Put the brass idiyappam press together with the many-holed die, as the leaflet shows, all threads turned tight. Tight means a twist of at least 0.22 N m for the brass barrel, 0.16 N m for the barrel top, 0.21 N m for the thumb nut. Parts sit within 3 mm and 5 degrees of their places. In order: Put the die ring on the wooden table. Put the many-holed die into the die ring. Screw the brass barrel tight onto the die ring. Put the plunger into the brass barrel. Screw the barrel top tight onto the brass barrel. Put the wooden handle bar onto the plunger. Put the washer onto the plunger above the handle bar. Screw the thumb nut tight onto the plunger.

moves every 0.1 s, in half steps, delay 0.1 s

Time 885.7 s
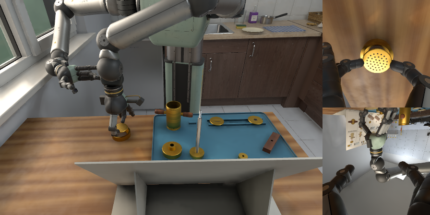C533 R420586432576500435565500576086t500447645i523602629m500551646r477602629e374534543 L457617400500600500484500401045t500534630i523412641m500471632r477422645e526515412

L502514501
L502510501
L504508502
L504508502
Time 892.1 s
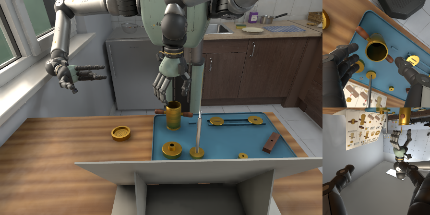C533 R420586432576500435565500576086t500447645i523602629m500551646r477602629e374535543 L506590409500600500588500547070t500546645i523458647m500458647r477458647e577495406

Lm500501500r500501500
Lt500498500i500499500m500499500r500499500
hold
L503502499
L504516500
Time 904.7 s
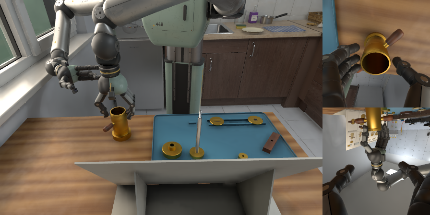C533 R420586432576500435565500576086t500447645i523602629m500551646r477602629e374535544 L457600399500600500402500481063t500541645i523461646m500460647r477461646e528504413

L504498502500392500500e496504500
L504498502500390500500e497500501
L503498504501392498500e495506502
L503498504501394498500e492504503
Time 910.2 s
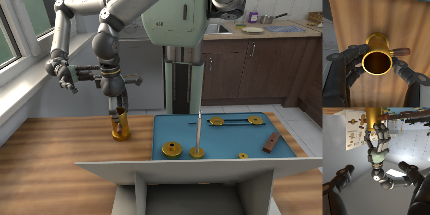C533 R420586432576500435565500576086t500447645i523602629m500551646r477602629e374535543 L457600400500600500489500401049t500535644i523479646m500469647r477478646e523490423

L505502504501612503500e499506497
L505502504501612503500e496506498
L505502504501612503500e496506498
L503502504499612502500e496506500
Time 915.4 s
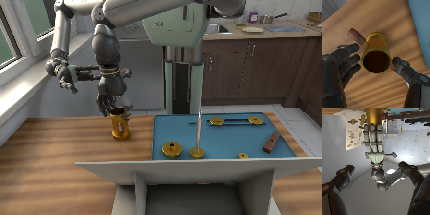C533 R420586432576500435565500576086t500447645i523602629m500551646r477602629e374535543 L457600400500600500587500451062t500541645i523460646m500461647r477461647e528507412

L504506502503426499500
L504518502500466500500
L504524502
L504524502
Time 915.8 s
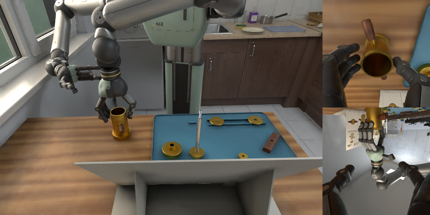C533 R420586432576500435565500576086t500447645i523602629m500551646r477602629e374535543 L457603400500600500600500494062t500541645i523460646m500461647r477461647e528509412

L504518502
hold
hold
Lm500501500r500501500
Lt500496500i500504500m500504500r500504500
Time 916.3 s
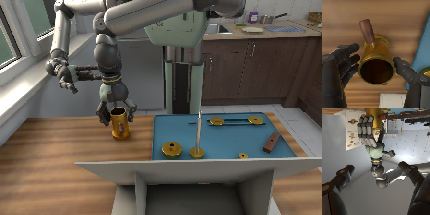C533 R420586432576500435565500576086t500447645i523602629m500551646r477602629e374535543 L457606400500600500600500494062t500541645i523460646m500461647r477461647e528511411

Lt500495500i500505500m500505500r500505500
Lt500495500i500505500m500505500r500505500
Lt500495500i500505500m500505500r500505500
Lt500499500i500505500m500505500r500505500
Li500505500m500501500r500505500
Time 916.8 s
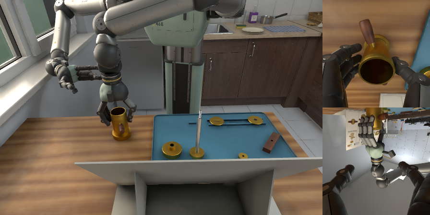C533 R420586432576500435565500576086t500447645i523602629m500551646r477602629e374535543 L457606400500600500600500494054t500537645i523465646m500466647r477466647e528511411

Lt500501500i500505500r500505500
Li500505500r500505500
Li500505500r500505500
Li500505500r500505500
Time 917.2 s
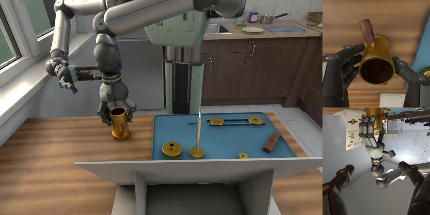C533 R420586432576500435565500576086t500447645i523602629m500551646r477602629e374535543 L457606400500600500600500494054t500538645i523471646m500466647r477472647e528511411

Li500505500r500505500
Li500505500r500505500
Lt500498500i500501500m500502500r500501500
L504498502t500485497i500506498m500508498r500506498
Lt500474493i500511496m500513497r500512496
Lt500468490i500515495m500516496r500516495
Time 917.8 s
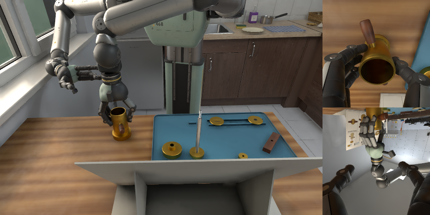C533 R420586432576500435565500576086t500447645i523602629m500551646r477602629e374535543 L457606400500600500600500494051t500536645i523476646m500468646r477477647e528511411

L504500502t500470490r500515495
L504502502500502500500t500470490i500516495m500518496r500516495
L503502504500534500500
L503502504499578502500e488478512
L503502504499604502500
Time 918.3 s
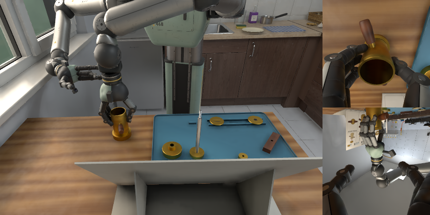C533 R420586432576500435565500576086t500447645i523602629m500551646r477602629e374535543 L457606400500600500599500484049t500535644i523476646m500468646r477477646e528511412

L503502504499612502500
L503502504500612500500
L505502504499614502500e483470521
L505500504499612502500
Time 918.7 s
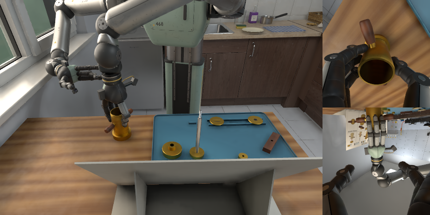C533 R420586432576500435565500576086t500447645i523602629m500551646r477602629e374535543 L457607400500600500556500417049t500535644i523477646m500468646r477477646e526504414

L505500503499610502500e490488511
L504500502499612502500e495502502
L504500502499610502500e496508498
L504486502499576502500
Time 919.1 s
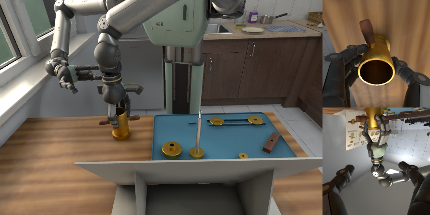C533 R420586432576500435565500576086t500447645i523602629m500551646r477602629e374535543 L457607400500600500475500403049t500535644i523477646m500468646r477477646e525500417

L504466502499534502500
R512496494 L500436500
R525494485 L500404500
R537496473 L504396500
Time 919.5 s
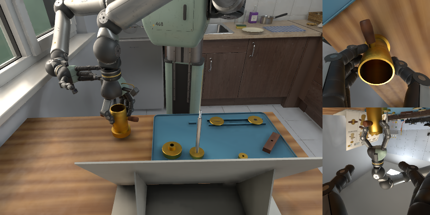C533 R421586431576500435565500576086t500447645i523602629m500551646r477602629e374535543 L457601400500600500443500418049t500535644i523476646m500468646r477477647e526496418

R543496465 L504398500
R548496461 L503404499
R549494459 L500404500
R543496465 L502418501
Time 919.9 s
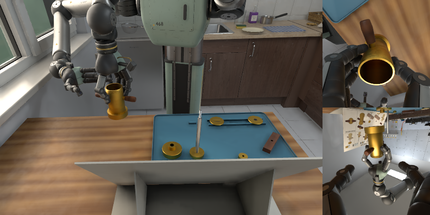C533 R429585424576500435565500576086t500447645i523602629m500551646r477602629e373536535 L457580400500600500443500418049t500535644i523477646m500468646r477477647e529485422

R534496476 L504438502
R519496487 L503464504
L504482502
hold
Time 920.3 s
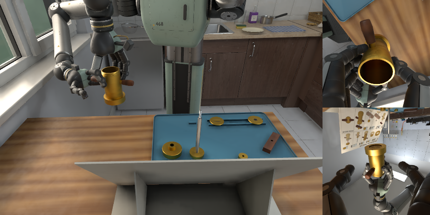C533 R436585418576500435565500576086t500447645i523602629m500551646r477602629e373537529 L457567400500600500444500417049t500535644i523477646m500468646r477477647e530479426

hold
R504498502
hold
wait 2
R519498487t500502500m500497500
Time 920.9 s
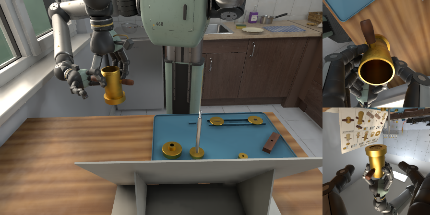C533 R436585418576500435565500576086t500447645i523602629m500551646r477602629e373537529 L457567400500600500444500417049t500535644i523477646m500468646r477477647e530478426

R538498472t500503500m500494500
R553498459t500512500i500496503m500481499r500496503 L504494502
R560498453t500502500i500500499m500499500r500500499e506510432
R564498451i500501499r500501499
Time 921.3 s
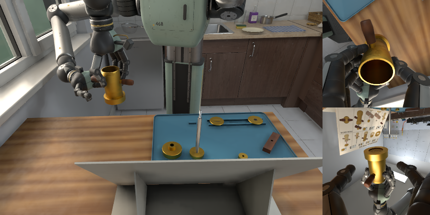C533 R443585412576500435565500576077t500450645i523602630m500545646r477602630e373539522 L457567400500600500444500417049t500535644i523477646m500468646r477477647e530478426

R564498451 Lr500517494
R565500453m500504500
R562498454
R552498461
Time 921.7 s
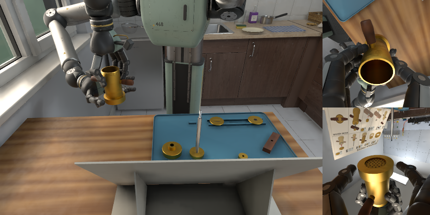C533 R457585401576500435565500576079t500451645i523603629m500548646r477603629e375542507 L457567400500600500444500417049t500535644i523477646m500468646r477477647e530479426

R541498471
R524498487
hold
hold
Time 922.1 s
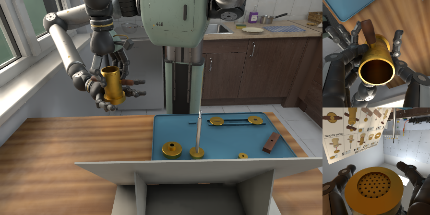C533 R465585394576500435565499576080t500451645i523603629m500548646r477603629e378545498 L457567400500600500444500417049t500535644i523477646m500468646r477477647e530479426

hold
hold
Rt500503500m500498500
Rt500506500m500495500
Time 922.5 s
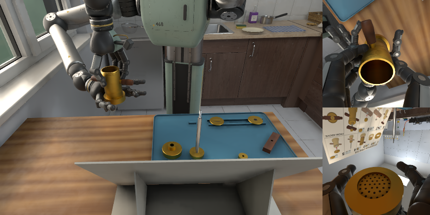C533 R465585394576500435565499576080t500451645i523603629m500548646r477603629e378544499 L457567400500600500444500417049t500535644i523477646m500468646r477477647e530479426

hold
Rt500504500m500495500
Rm500495500
Rt500502500m500495500
Rt500504500m500495500
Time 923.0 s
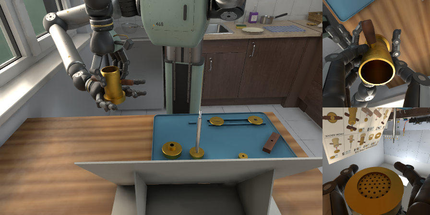C533 R465585394576500435565500576069t500456645i523603629m500542646r477603629e378544499 L457567400500600500444500417049t500535644i523477646m500468646r477477647e530479426

Rt500505500m500495500
Rt500505500m500495500
Rt500505500m500495500
Rt500505500m500495500
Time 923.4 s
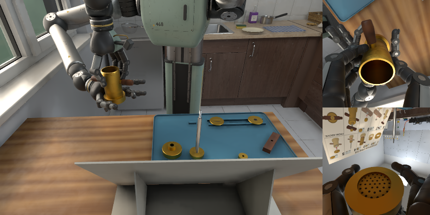C533 R465585394576500435565500576059t500459645i523603629m500537646r477603629e378544499 L457567400500600500444500417049t500535644i523477646m500468646r477477647e530479426

Rt500505500m500495500
Rt500505500m500495500
Rt500505500m500495500
Rt500505500m500495500
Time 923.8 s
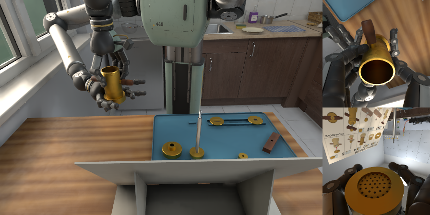C533 R465585394576500435565500576049t500464645i523603629m500531647r477603629e378544499 L457567400500600500444500417049t500535644i523477646m500468646r477477647e530479426

Rt500505500m500495500
Rt500505500m500495500
Rt500505500m500495500
Rt500505500m500495500
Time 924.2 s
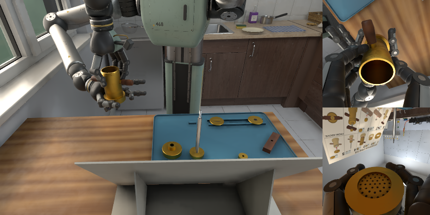C533 R465585394576500435565500576039t500469645i523603629m500526647r477603629e378544499 L457567400500600500444500417049t500535644i523478646m500468646r477477647e530479426

Rt500499500m500495500
R504498502t500499500m500495500
Rt500498500m500495500
Rm500495500
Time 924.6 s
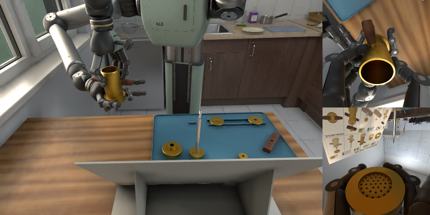C533 R465585394576500435565500576031t500471645i523603629m500520647r477603629e378544498 L457567400500600500444500417049t500535644i523478646m500468646r477477647e530479426

Rm500495500
Rt500506499i500499501m500493498r500499501
Rt500518495i500495504m500479490r500495504
Rt500528490i500494505m500467480r500494505
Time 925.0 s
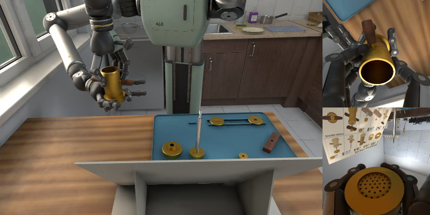C533 R465585394576500435565500576027t500471645i523603629m500515646r477603629e378544498 L457567400500600500444500417049t500535644i523478646m500468646r477477647e530479426

Rt500528488i500494505m500467479r500494505
Ri500494505m500473485r500494505
Rt500522491i500494505m500477489r500494505
Rt500520492i500493505m500478490r500493505
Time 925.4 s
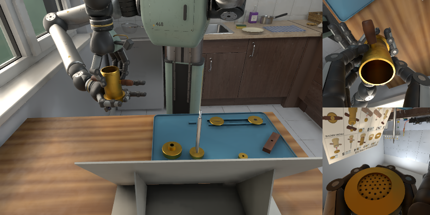C533 R465585394576500435565499576008t500479642i523596634m500505639r477596634e378544498 L457567400500600500444500417049t500535644i523478646m500468646r477477647e530479426

Ri500493504r500493504 Lt500471491i500514496r500518493
Ri500493504r500493504 L504494502500504500500
Rt500521492i500493504r500493504 L504494502500520500500
Ri500493504r500493504 L504494502500538500500
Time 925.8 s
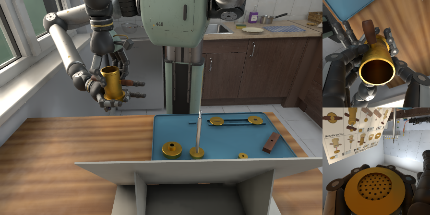C533 R465585394576500435565499576009t500479642i523588640m500506640r477588640e378544498 L457567400500600500442500418049t500535644i523478646m500468646r477477647e530479427

Ri500493504m500477490r500493504 L505494503499548502500
L505492503499550502500
L505492503500550500500
L505494503500552500500
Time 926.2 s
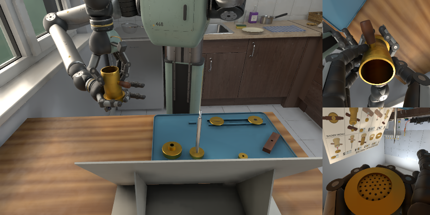C533 R465585394575500434566499575009t500479642i523581644m500506640r477581644e378545499 L457567400500600500420500440049t500535644i523477647m500468647r477477646e530476428

L505494504499552502500
L505494503499552502500i500517494r500516494
L504494500500554500500i500519494r500513496
Rt500522491i500499500m500479490r500499500 L505494498500552500500i500522493r500510497
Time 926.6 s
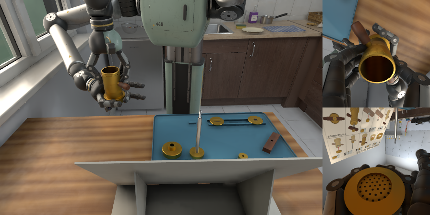C533 R465585393574501433567499574009t500479642i523580645m500505640r477580645e378545499 L457567401500600500404500472049t500535644i523473647m500468647r477482645e529474431

L505494498499534502500i500524492r500507498
Lt500471491i500526491r500502499
Lr500499500
R505494507496492500500
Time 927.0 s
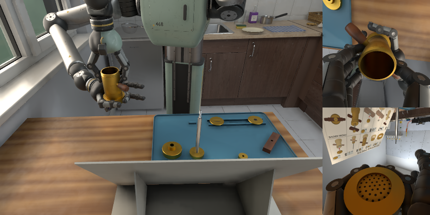C533 R465586393574501433567499574009t500479642i523579645m500505640r477578645e378545499 L457567401500600501400500493046t500534644i523471648m500470647r477488644e529473432

Ri500499500m500480492r500499500
hold
Rt500517494m500485494
Rt500506498i500501500m500494497r500501500
Rt500499500m500499499
Rm500500499
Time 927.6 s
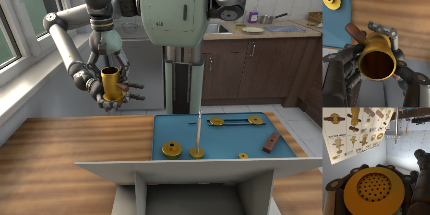C533 R465585393574501433567499574011t500477642i523578645m500506641r477578645e378545498 L457567401500600501400500493046t500534644i523471648m500470647r477487644e529473432

Rm500500499
Rt500502499m500500499 Li500527490
R503496504t500501500m500501500
Rt500495501i500508496m500511503r500508496 Lt500472491r500500501
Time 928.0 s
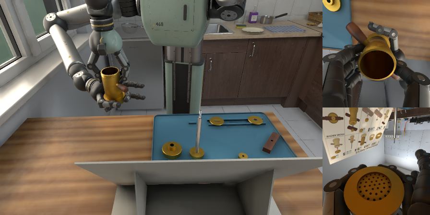C533 R465585394576500435565499576017t500474642i523579645m500509641r477579645e379545498 L457567401500600501400500495046t500533644i523471648m500469647r477487644e529473432

Rt500488502i500514492m500523505r500514492
Rt500482502i500514492m500532505r500514492
Rt500478501i500513491m500525503r500513491
Rt500481500i500512491m500516501r500512491
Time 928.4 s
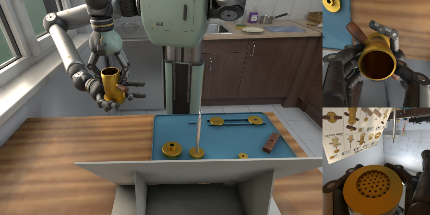C533 R465585394576500435565500576045t500465644i523590639m500527646r477590639e379545498 L457567400500600500400500496046t500533644i523471648m500469647r477486645e529473432

Rt500487500m500510500
Ri500506495m500508500r500506495
Rt500498500 L504492502
Rt500501500m500503500
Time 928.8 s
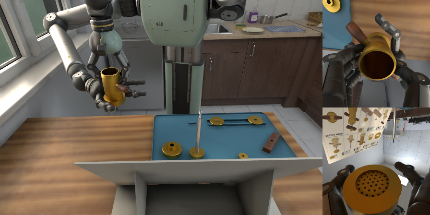C533 R465585394576500436564500576080t500447645i523601631m500545647r477601631e378545498 L457567400500600500400500496046t500533644i523471647m500469647r477486645e529473432

R500498504t500502500i500501499r500501499 Li500527490r500499500
R485498517t500503500e494492513
R466498535t500503500e486486533
R443496555e480482559
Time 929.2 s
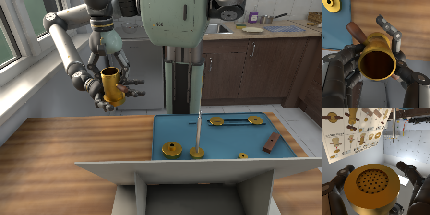C533 R464585395576500435565500576082t500448645i523602629m500548647r477602629e378544500 L457567400500600500400500496046t500533644i523471647m500469647r477486645e529473432

R428496567
R422496571
R421498573 Lt500473492i500526490m500515496r500507497
R419498572
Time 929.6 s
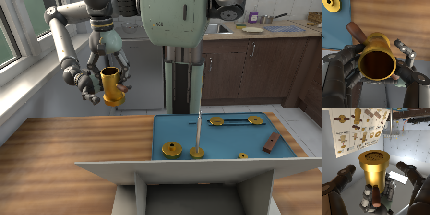C533 R448585408576500435565500576080t500450645i523602629m500548647r477602629e373540516 L457567400500600500400500496046t500533644i523471647m500469647r477485645e529473432

R422498571 L504496502500498500500
R422498569 L504508502500486500500i500527490m500516496r500503499
R423498567 L504524502498474499500
R438498555 L504542502498456499500
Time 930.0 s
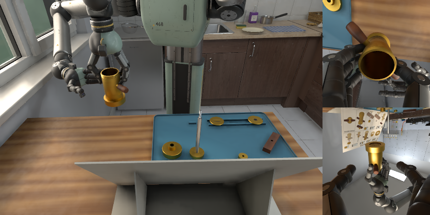C533 R430585424576500435565500576080t500450645i523602629m500548647r477602629e373536536 L457568400500600500400500491047t500534645i523472647m500469647r477489643e529474431

R459496540 L504558502500442500500
R482496520 L504568502500434500500
R497498505 L504570502500430500500
L504570502500428500500
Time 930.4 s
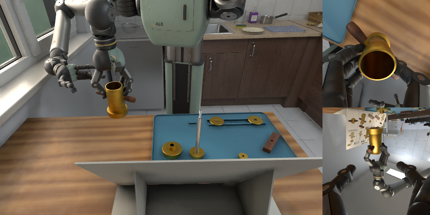C533 R419585433576500435565500576080t500450645i523602629m500548647r477602629e374535545 L457582400500600500412500452047t500534645i523472647m500469647r477489643e528483424

L503570504500428500500
L503564504498436499500
L503552504498446499500
L503534504500462500500r500501500
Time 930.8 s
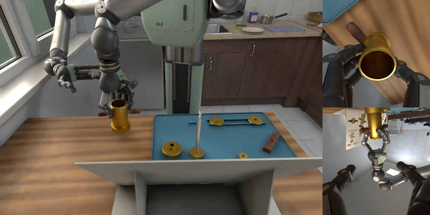C533 R419585432576500436564500576080t500450645i523602629m500548647r477602629e374535544 L457598400500600500448500414047t500534645i523472647m500469647r477489643e527497417

L504522502500478500500
L504512502
L504508502
L503502504500500500500
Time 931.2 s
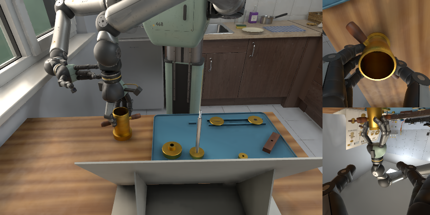C533 R419585432576500436564500576080t500450645i523602629m500548647r477602629e374535545 L457605400500600500466500406047t500534645i523472647m500469647r477488644e526503415

hold
hold
hold
L506498501
hold
